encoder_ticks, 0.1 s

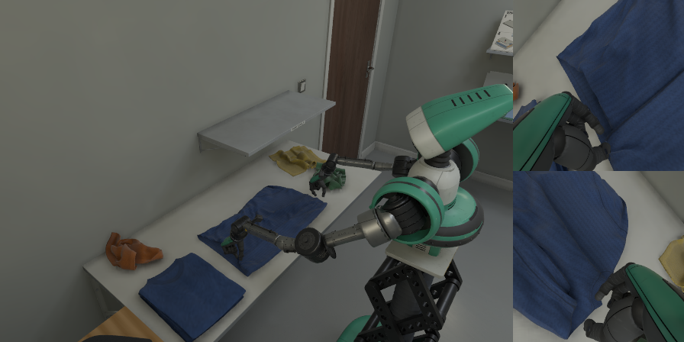R joints 40 31 -39 64 40 -64 10, 564 -276 50, -26 -4 -96, 96 9 -26, 18, tips 15 24 124, 15 70 125, 6 44 74, -10 40 66, -21 39 60. L joints 51 29 -46 44 53 -56 -4, 598 318 44, -25 4 -97, -96 14 26, 5, tips 15 -32 124, 16 -61 124, 7 -43 67, -10 -41 60, -22 -41 54. Torso joints 378. Base. Camera -194 1116 1170, 55 -65 -53, -77 -64 -2
2500,2402,1607,2778,2508,1319,2164,18,15,24,124,15,70,125,6,44,74,-10,40,66,-21,39,60,2624,2378,1523,2544,2648,1410,2006,5,15,-32,124,16,-61,124,7,-43,67,-10,-41,60,-22,-41,54,378,0,0,2048

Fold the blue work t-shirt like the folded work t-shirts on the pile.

2472,2438,1629,2857,2499,1345,2189,18,15,24,124,15,69,125,6,44,75,-10,40,65,-21,39,60,2598,2425,1542,2642,2643,1424,2039,14,15,-24,125,15,-70,125,6,-44,73,-10,-40,65,-21,-40,58,378,0,0,2048
